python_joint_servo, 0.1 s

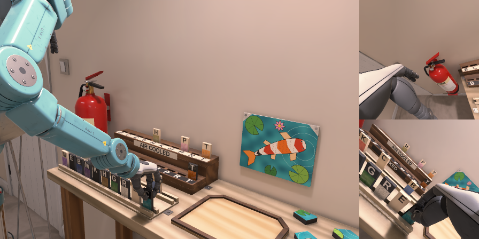R joints -61 5 27 105 9 -4 26, 67 -471 59, 17 -11 -98, 81 -55 21, 4, tips 15 36 124, 22 55 126, 4 56 125. L joints 120 9 -107 111 76 -76 105, 409 -20 442, 0 0 -100, -100 0 0, 96, tips 15 12 123, 21 -106 124, 4 -106 125. Torso joints 539. Base. Camera -699 -619 489, 96 8 -26, 9 -100 3
right.servo_j([-1.059, 0.093, 0.478, 1.833, 0.160, -0.068, 0.462])
right.gripper.move(0.004)
right.move_thumb(0.015, 0.036, 0.124)
right.move_index(0.022, 0.055, 0.126)
right.move_middle(0.004, 0.056, 0.125)
left.servo_j([2.095, 0.161, -1.870, 1.939, 1.323, -1.324, 1.830])
left.gripper.move(0.096)
left.move_thumb(0.015, 0.012, 0.123)
left.move_index(0.021, -0.106, 0.124)
left.move_middle(0.004, -0.106, 0.125)
torso.move(0.539)
base.move(0.000, 0.000, 0.000)

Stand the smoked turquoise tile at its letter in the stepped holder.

right.servo_j([-1.115, 0.091, 0.498, 1.925, 0.175, -0.109, 0.475])
right.gripper.move(0.001)
right.move_thumb(0.017, 0.054, 0.118)
right.move_index(0.021, 0.042, 0.121)
right.move_middle(0.004, 0.051, 0.122)
